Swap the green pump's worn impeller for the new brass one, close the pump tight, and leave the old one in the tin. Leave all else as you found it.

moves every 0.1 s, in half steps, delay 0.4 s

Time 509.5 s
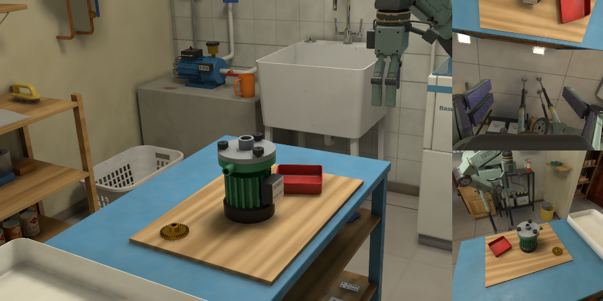C521 R577583528500600500542500591120e633566583

hold
B501501500
B503505500
B507511500
B511517500
B514522499
B517526499
B520530499
B522534499
B524538499
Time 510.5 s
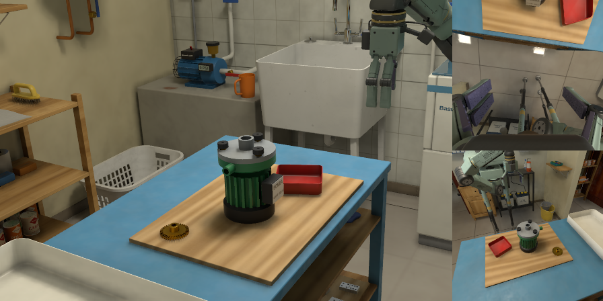C521 R574583526500600500541500591120e629566581

B525539499
B527541499
B527542499
B528544499
B528544499
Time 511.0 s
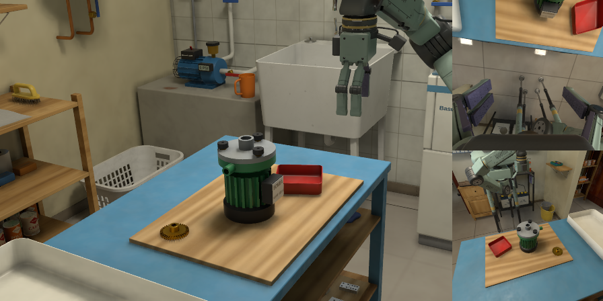C521 R558583516500600500542500591120e612566570

B527542499
B526540499
B524537499
B522535499
B520531499
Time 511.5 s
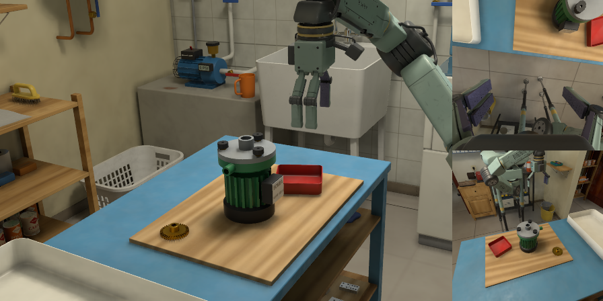C521 R534583501500600500542500591120e590566556

B518527499
B515522500
B511517500
B507512500
B504507500
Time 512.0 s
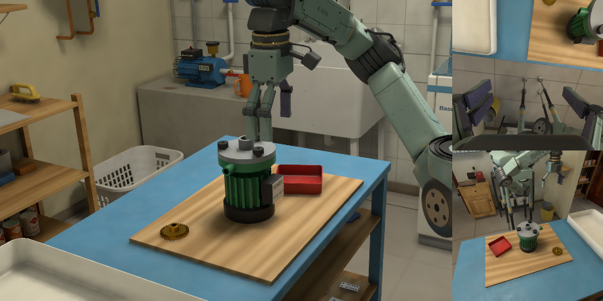C521 R514583489500600500543500591120e571566544

hold
hold
hold
hold
hold
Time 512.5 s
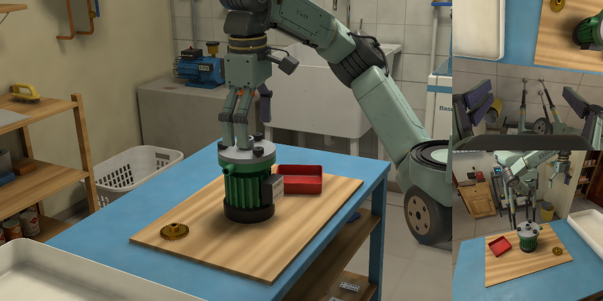C521 R505583483500600500543500590120e562566539

R500502508500518500460
R501506520500540500460
R502510532500566500460e540490504
R504512540500586500460e543494508
R504514548500600500460e542498510
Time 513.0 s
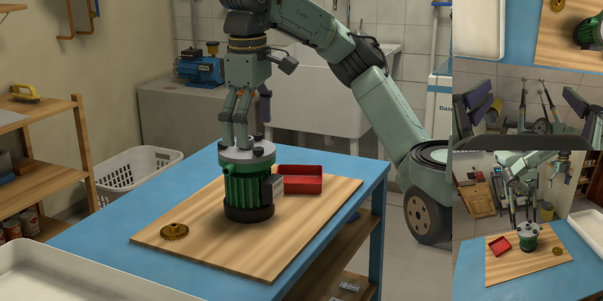C521 R505583484500600500544500590120e562566539

R503516553500608500460e542502512
R503518553500612500460e542502510
R503516551500610500465e539502507
R503516551500610500500e536502505
R503516553500612500500e536502505
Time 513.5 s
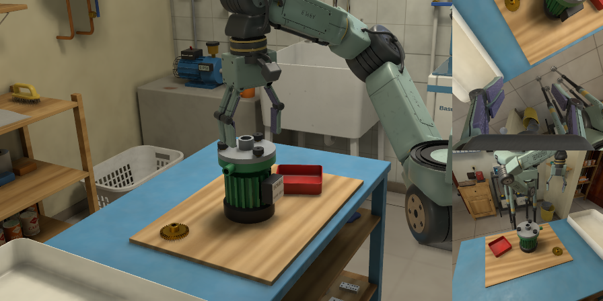C521 R506586494500600500593500537084e572564540

R505516552500610500500e527510510
R505516552502612500500e517522518
R503516553502612500500e517522516
R503516551500610500500e519516512
R504516555500612500500e519518512
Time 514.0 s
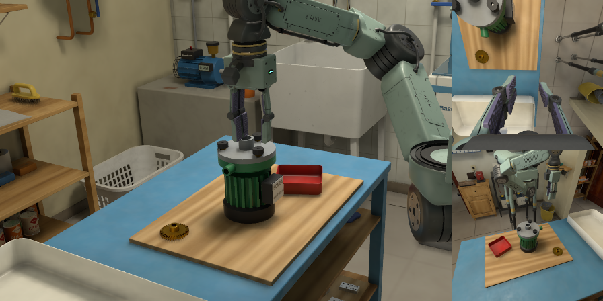C521 R507591508500600500580500440044e582565542

R503516553500608500500e514520513
R503516553502612500500e515516511
R503516553502614500500e517512508
R503516551500612500500e514512507
R503516551500610500500e517508504
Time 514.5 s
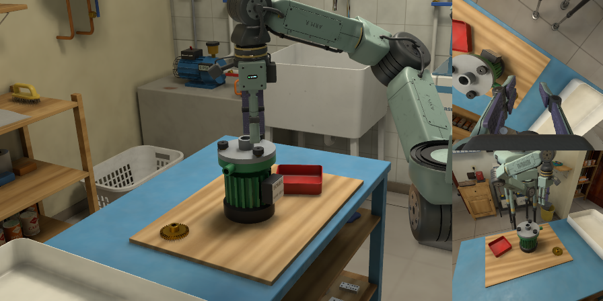C521 R508595521500600499499499400044e587570546

R505516552502610500500e514512505
R505516552502612500500e514510505
R503518553500612500500e512510505
R503516551500608500500e511506503
R504514548502602500500e507510504
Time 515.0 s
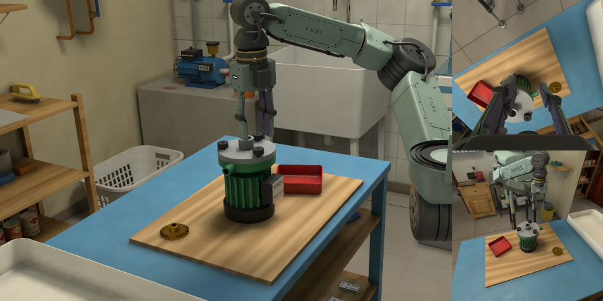C521 R509600536500600500409500458044e591573548

R502512541502588500500e507506502
R502510531500568500500
R501506520500544500500
R501502510502522500500
hold
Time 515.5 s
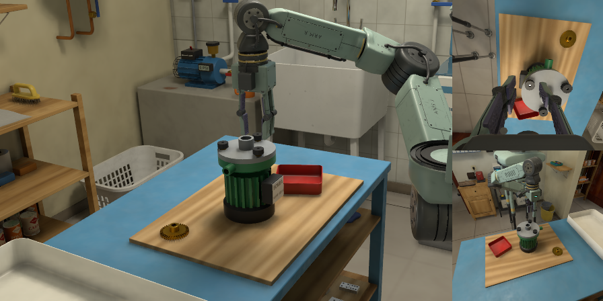C521 R510604550500600500415500553044e593576550

R500502500500500500500
hold
hold
hold
R502516500500500502492
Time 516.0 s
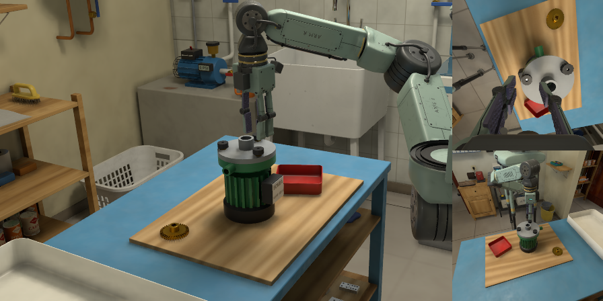C521 R510605554501600500433500574044e594575549

R504532499
R504540499
R502538500
R500536500
R500530500500500500464
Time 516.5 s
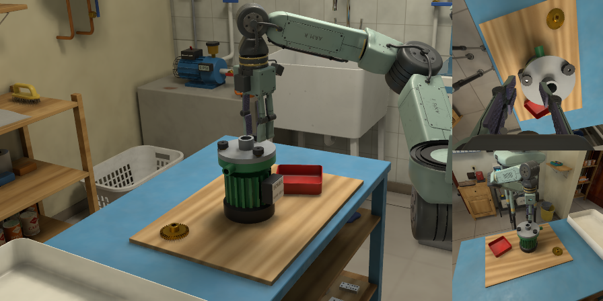C521 R510607554500600500433500575043e595575549

R500516500
R500504500
hold
hold
hold
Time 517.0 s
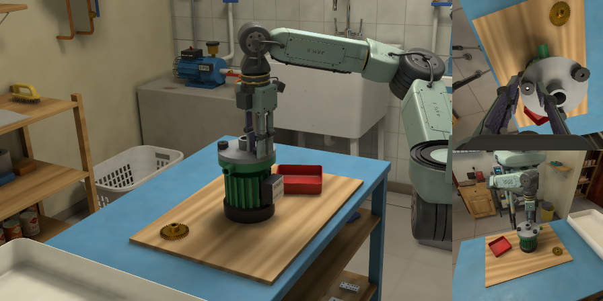C521 R510617554500600500433500574030e597579551

R500500500500492500500
R500500500500450500500
R500500500500404500500e488538518
R500500500500384500500e489532515
R500500500500380500500e493514506
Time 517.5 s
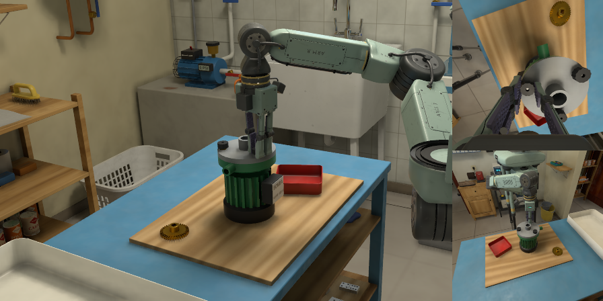C521 R510617554500600500433500574024e598580551

R500500500500378500500e497506503
R500500500502380500500e498502500
R500500500502378500500e501494498
R498500500500380500500e498500500
R498500500500380500500e500498500
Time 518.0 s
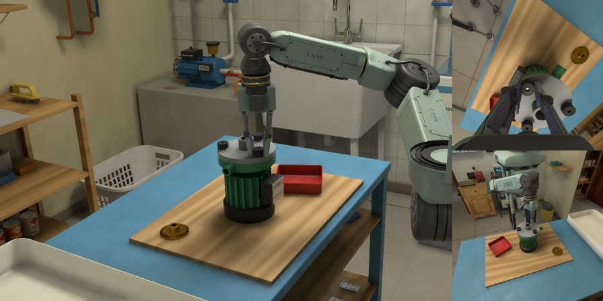C521 R510617553500600500400500493024e596585554

R498500500500380500500e498502500
R498500500500380500500e501496498
R498500500500380500500e499506502
R498500500500376502500e500498500
R498500500500378502500e502498500
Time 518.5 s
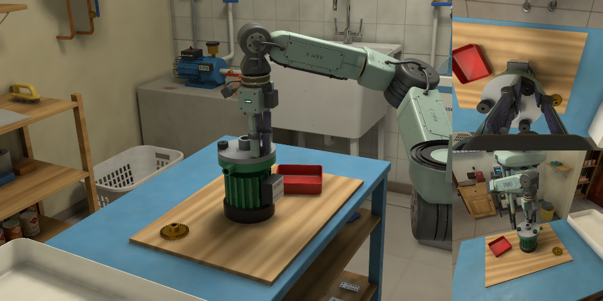C521 R511617554500600500453500412023e596585554

R498500500500378502500e501496498
R498500499500380500500e498502500
R498500499500378502500e500500500
R498500499500380502500e502498500
R498500499500378500500e500500500
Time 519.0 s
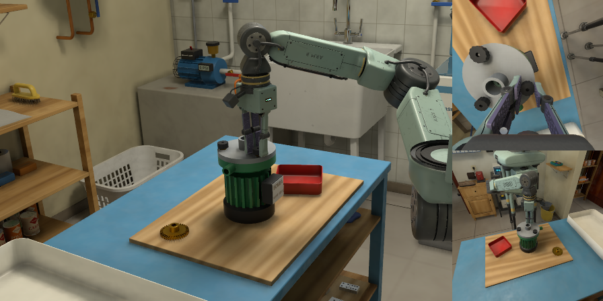C521 R511617554500600500559500419023e596585554

R500500498500378500500e500500500
R500500498500380500500e499506502
R500500498500386500511e499506502
R500500498500428500500
R500500500500476500500
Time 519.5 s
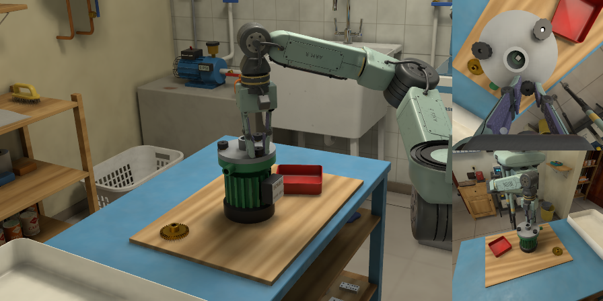C521 R510617554500600500596500528023e595585554

R500500500
R500500500500508500500
R500500500500550500500e508478490
R500500500500594500500
R500498500500616500500
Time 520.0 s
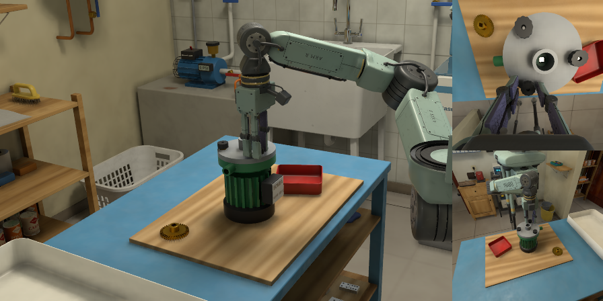C521 R510617553500600500559500581034e595587554

R500498500500620500500e509472487
R500500502500620500500e508482492
R500500500500622502500e504498499
R500500500500620500500e504500499
R500500500500622500500e500502500
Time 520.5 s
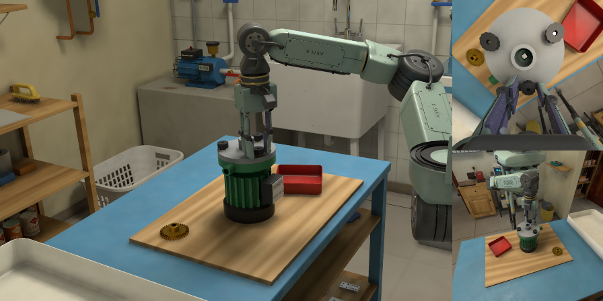C521 R510617553500600500597500526034e597580551

R500500500500624500500e500500500
R500500500500620500500e502500500
R500500500500622500500e502502501
R500500500500622500500e500504502
R500500500500622500500e500504502
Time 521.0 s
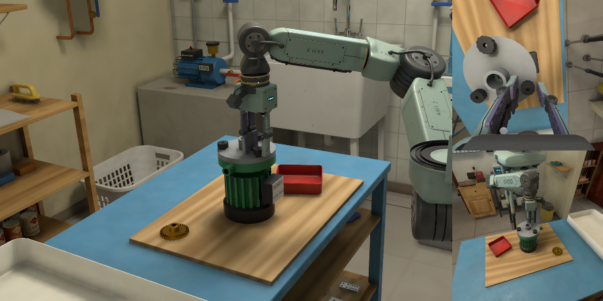C521 R510616554500600500565500424034e598578550

R500500500500620500500e500504502
R500500500500622502500e503496497
R500500500500620500500e502502500
R500500500500624500500e500498498
R498500500500622500500e500500500
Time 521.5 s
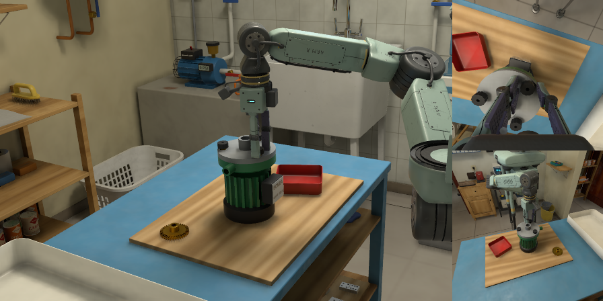C521 R510616554500600500460500409034e597579551

R500500500500620500500e500500500
R500500500500620500500e502498500
R500500500500622500500e500502502
R500500500500614500485e502498500
R500502500500570500500
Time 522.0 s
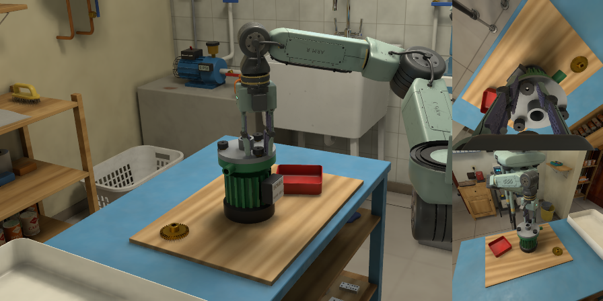C521 R510616554500600500400500496034e598578550

R500500500500526500500
hold
hold
hold
R500500500500500500495
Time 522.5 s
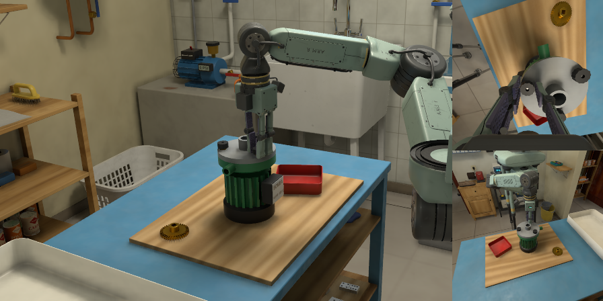C521 R510617554500600500433500574025e598578550

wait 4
R500500500500450500500
R500500500500400500500
R500500500500382500500
R500500500500380500500
R500500500500380500500e494518508
R500500500500380500500e500496498
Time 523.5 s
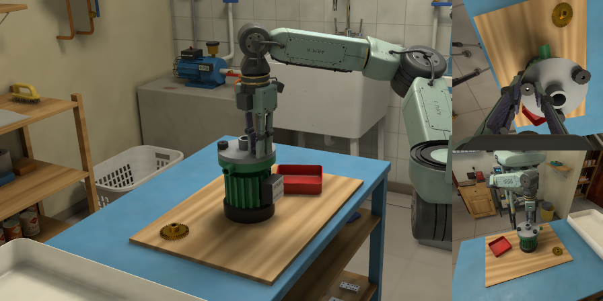C521 R510617554500600500423500564024e598579551

R500500500500378500500e500500500
R500500500500378500500e500500500
R500498500500380500500e498502500
R500498500500378500500e501494498
R500498500500380500500e498502500
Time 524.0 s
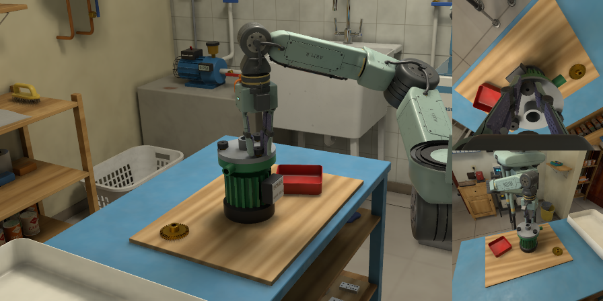C521 R510617554500600500408500461024e596585554

R498498500500380500500e500498500
R498498500500380500500e498502500
R500498500500380502500e501494498
R500498500500378502500e500504502
R498498500500380500500e500500500
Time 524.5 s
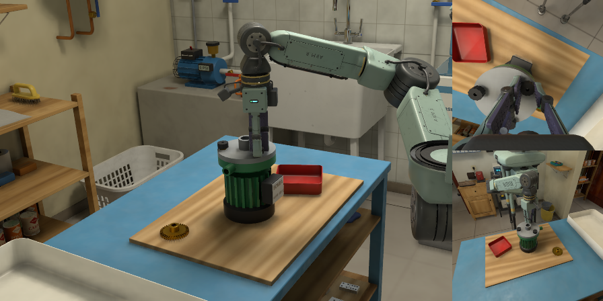C521 R511617554500600500496500400024e596586554

R498498500500378500500e498496499
R498498499500378500500e502498500
R500498498500378500500e498500500
R500498498500380500500e500502500
R500498498500380500500e501496498
